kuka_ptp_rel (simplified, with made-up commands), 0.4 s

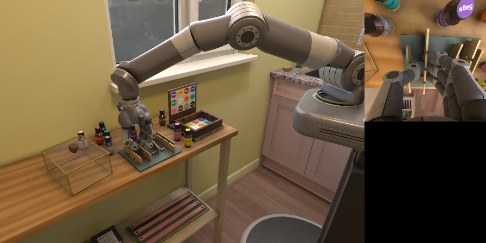R joints -47 64 -27 61 5 74 106, 647 383 42, -2 -6 -100, -25 -97 6, 0, tips 0 -11 175, 30 10 178, 0 10 177, -30 10 177. Torso joints 817. Base. Camera 64 930 543, 51 -73 -45, -83 -56 -1

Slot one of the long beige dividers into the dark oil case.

PTP_REL {A1 -0.06, A2 0.37, A3 -0.01, A4 -0.89, A5 -0.20, A6 0.59, A7 0.20}
